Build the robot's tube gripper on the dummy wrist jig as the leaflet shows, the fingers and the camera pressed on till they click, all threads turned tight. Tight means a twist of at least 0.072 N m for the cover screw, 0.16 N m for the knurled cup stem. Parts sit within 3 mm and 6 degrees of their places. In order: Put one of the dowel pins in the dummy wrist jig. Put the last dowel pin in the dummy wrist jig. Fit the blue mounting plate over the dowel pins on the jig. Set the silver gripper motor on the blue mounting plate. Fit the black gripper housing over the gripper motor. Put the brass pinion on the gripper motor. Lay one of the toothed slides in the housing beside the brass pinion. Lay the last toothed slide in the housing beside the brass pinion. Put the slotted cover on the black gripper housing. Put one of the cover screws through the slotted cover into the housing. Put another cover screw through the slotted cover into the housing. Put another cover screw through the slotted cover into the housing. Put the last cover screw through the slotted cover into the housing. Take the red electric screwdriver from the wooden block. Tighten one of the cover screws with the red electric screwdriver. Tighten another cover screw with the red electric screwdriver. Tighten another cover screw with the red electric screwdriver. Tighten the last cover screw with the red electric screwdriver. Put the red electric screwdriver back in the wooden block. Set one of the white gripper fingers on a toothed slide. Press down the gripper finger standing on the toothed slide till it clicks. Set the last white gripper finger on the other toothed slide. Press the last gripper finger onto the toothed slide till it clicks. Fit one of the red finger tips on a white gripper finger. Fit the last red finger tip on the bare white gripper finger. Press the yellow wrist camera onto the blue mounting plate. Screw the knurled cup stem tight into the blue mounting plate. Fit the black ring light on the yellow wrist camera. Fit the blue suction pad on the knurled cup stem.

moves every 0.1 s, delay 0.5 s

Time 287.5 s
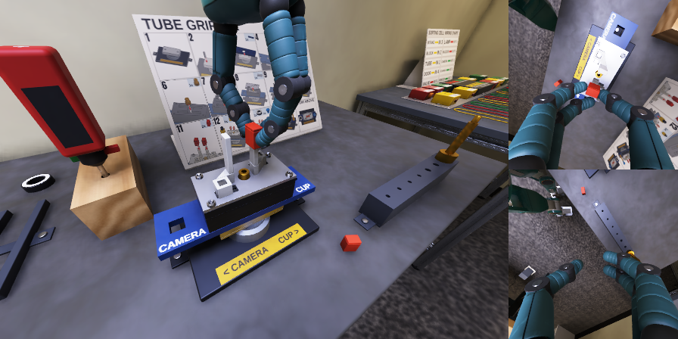C537 R567495284501600503500497600029t500476645i512522646m488522647e630450242 L501520294507599490424511565010t500516646i512483648m488495644e431431283 E500538

R467547499501464502500 L500498500
R476545499501472502500 L500491500
R486538499501482502500 L498480500
R494529499501491501500 L490470498501500500500
R498521499 L479466496
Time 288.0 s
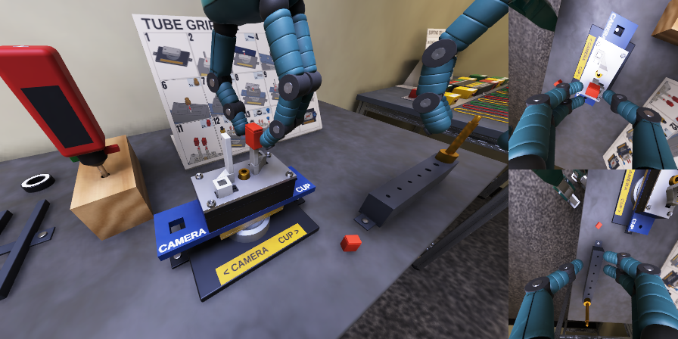C537 R542516284495600505426493567029t500476645i512522646m488523647e619466262 L501520294507599490424511565028t500523645i512478647m488479646e431431283 E500538

R499510500 L463467495501500501500
R499503500 L450471494501500501500
R500500500500500500500 L443475493501500501500
R500500500 L441480492502500502500
L440483492
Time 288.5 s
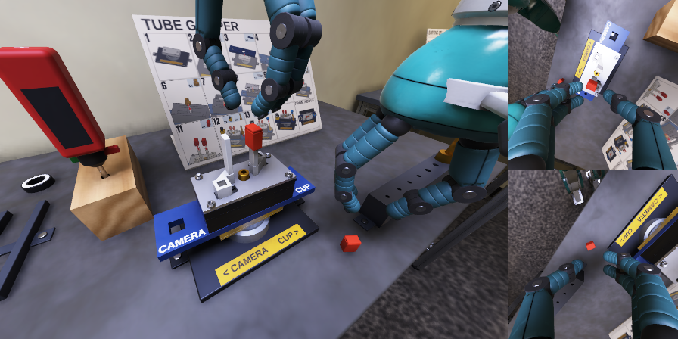C537 R533537283492600504406491534029t500476645i512522646m488523647e611481267 L498510294507599491424511565028t500523646i512478647m488478646e428427280 E500538

L440484492501500502500
L439487492501500502500e457504458
L439489493501501502500
L440491493502501502500
L441494493502500502500
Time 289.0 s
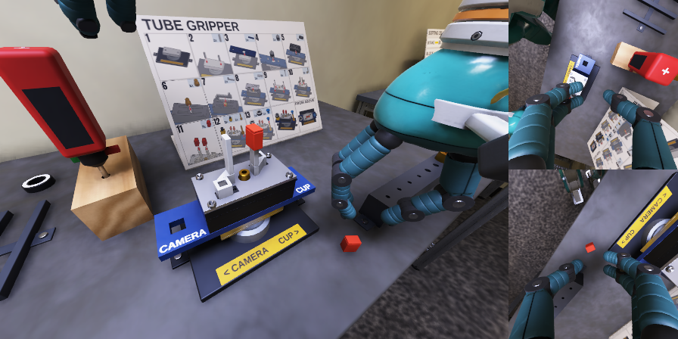C537 R533539283491600504406491534029t500476645i512522646m488523647e611483267 L469496291505600495424507565028t500523646i512478647m488478646e402420266 E500538

L448496494501500502500
L457499495501500502500
L470504497501500502500
L481507498
L491505499
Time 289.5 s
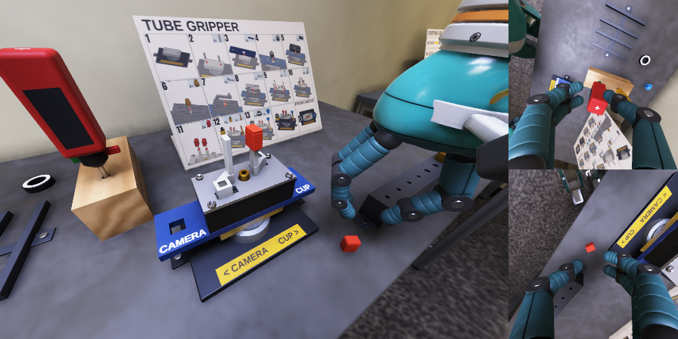C537 R533539283491600504407491534029t500476645i512522646m488523647e611483267 L435489287503600498424503565028t500523646i512478647m488478646e378425243 E500538

hold
hold
hold
R500509500
R500518500
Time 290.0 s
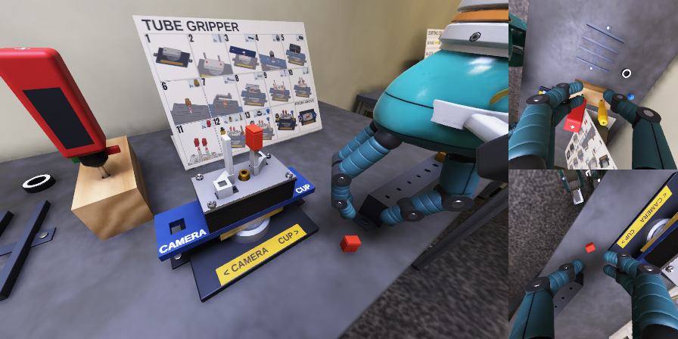C537 R533539283491600504407491534029t500476645i512522646m488523647e611483267 L417490285501600500424501565028t500523646i512478647m488478646e368433228 E500538

R500525500
R500528500499501500500
R499525500
R500518500
R500509500
